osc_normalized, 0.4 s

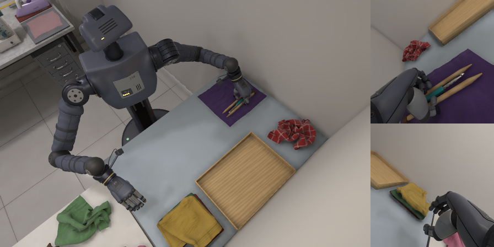R 585 -176 922, 46 20 -86, 79 35 50, 35, tips 16 22 124, 21 72 125, 4 72 125, -12 72 121, -27 75 109. L 352 501 814, 3 0 -100, -97 -25 -3, 11, tips 18 -28 106, 17 -66 107, 6 -44 74, -10 -41 65, -21 -39 60. Base. Camera 844 -22 1835, -45 17 -88, 47 88 -8

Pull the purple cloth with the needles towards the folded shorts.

[0.000, 0.000, 0.000, 0.000, 0.000, 0.000, 0.27, 0.000, 0.000, 0.000, 0.000, 0.000, 0.000, 0.000, 0.000, 0.000, 0.000, 0.000, 0.000, 0.000, 0.000, 0.000, 0.003, -0.018, 0.150, 0.000, 0.000, 0.000, 0.76, 0.000, 0.000, 0.000, 0.000, 0.000, 0.000, 0.000, 0.000, 0.000, 0.000, 0.000, 0.000, 0.000, 0.000, 0.000, 0.000, 0.000, 0.000]
